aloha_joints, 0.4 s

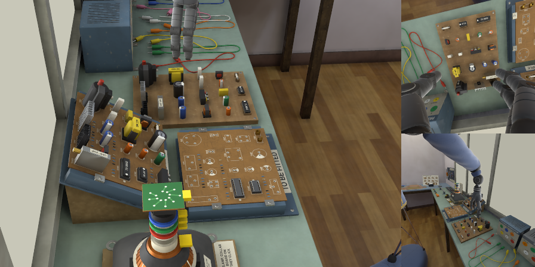R joints 118 30 -124 95 -70 22 61, 829 -206 946, 0 0 -100, -1 100 0, 118, tips 0 -71 177, 15 69 178, -15 69 178. Torso joints 602. Base. Camera 623 946 1591, 11 -76 -64, -99 -16 3
[2.060, 0.527, -2.158, 1.653, -1.215, 0.387, 1.059, 0.77, 0.000, -0.071, 0.177, 0.015, 0.069, 0.178, -0.015, 0.069, 0.178, 0.602, 0.000, 0.000, 0.000]

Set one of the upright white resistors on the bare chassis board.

[2.070, 0.558, -2.192, 1.712, -1.180, 0.364, 0.907, 0.59, 0.000, -0.057, 0.177, 0.015, 0.055, 0.178, -0.015, 0.055, 0.178, 0.603, 0.000, 0.000, 0.000]
